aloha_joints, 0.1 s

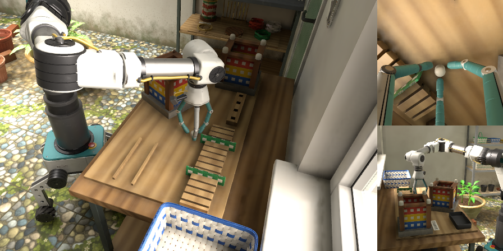R joints -39 105 40 94 -81 79 113, 517 -454 805, 0 0 -100, 15 99 0, 34, tips 0 -23 200, 20 12 199, -20 12 200. Torso joints 215. Base. Camera 330 -1150 1481, 17 73 -67, 98 -19 5
[-0.678, 1.841, 0.692, 1.642, -1.412, 1.374, 1.966, 0.20, 0.000, -0.023, 0.200, 0.020, 0.012, 0.199, -0.020, 0.012, 0.200, 0.215, 0.000, 0.000, 0.000]

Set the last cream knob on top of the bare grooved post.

[-0.680, 1.841, 0.692, 1.641, -1.412, 1.372, 1.965, 0.19, 0.000, -0.022, 0.200, 0.019, 0.011, 0.199, -0.019, 0.011, 0.200, 0.215, 0.000, 0.000, 0.000]
